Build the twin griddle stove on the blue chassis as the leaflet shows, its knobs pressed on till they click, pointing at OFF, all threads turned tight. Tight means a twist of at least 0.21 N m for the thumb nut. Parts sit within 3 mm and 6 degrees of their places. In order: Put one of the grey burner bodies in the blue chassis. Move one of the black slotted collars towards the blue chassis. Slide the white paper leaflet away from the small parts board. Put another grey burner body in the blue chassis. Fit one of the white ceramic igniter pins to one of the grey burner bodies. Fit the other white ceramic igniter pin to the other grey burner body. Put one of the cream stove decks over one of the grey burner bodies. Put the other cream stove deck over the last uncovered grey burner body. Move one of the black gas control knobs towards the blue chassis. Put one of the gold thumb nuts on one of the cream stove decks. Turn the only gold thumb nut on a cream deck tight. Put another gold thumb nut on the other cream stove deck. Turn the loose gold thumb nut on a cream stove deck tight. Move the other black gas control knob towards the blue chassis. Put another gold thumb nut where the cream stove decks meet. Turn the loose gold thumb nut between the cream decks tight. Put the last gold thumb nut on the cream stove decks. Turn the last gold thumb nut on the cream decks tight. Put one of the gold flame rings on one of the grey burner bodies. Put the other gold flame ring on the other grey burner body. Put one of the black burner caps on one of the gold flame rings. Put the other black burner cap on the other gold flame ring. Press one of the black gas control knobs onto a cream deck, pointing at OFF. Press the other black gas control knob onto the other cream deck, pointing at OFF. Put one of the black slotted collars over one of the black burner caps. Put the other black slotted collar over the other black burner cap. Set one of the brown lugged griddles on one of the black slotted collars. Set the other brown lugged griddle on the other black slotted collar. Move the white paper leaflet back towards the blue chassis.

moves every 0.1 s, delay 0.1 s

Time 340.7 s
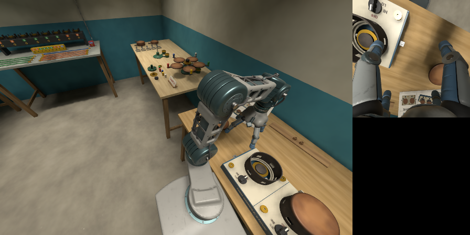C548 R591628345499600500496499600160t500407658i593500658m500593658r407500658e529545313 E481548

B562501511
B565501512
B565501512
B563501512
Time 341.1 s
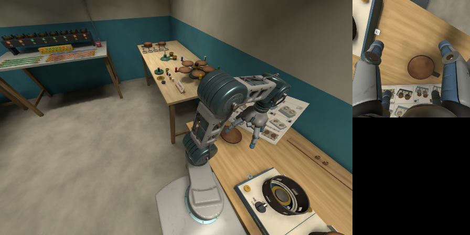C548 R591628344499600500496500600160t500407658i593500658m500593658r407500658e529545313 E481548

B559501511
B553501510
B544500508
B535500505
